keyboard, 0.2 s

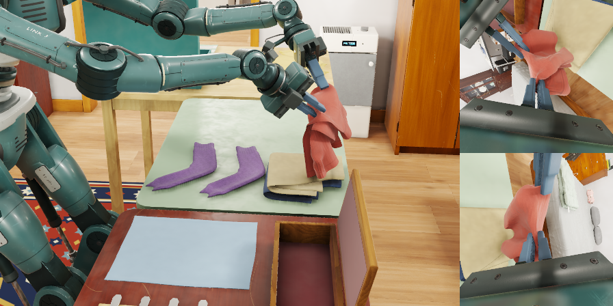R 190 490 1244, 74 60 30, 63 -77 -3, 8. L 213 463 1333, 35 64 -68, 11 70 71, 6. Base. Camera 1414, 0 43 90, 100 0 0

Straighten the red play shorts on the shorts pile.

R> d17 f1 s1 l3 x4 L> d15 f2 s3 k1 q3 l3
